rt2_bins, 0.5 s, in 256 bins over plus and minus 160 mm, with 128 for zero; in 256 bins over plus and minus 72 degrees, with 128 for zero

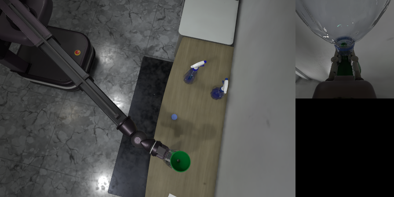R 1070 -569 330, 96 -26 7, 26 97 0, 12. Camera 925 -548 1177, -6 25 -97, 97 23 0

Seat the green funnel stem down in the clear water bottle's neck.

0 128 128 128 128 128 128 255
